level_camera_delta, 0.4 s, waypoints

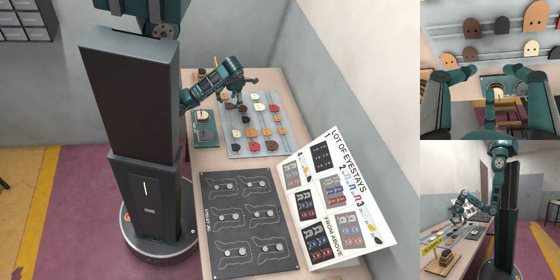R 173 875 889, -1 100 0, -45 -1 -89, 56, tips 0 -36 152, 31 18 152, -32 18 152. Base. Camera 979, 8 80 60, 100 -10 0

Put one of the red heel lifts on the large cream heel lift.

R643531537500498499500t500500500i500500500m500500500 B500500500
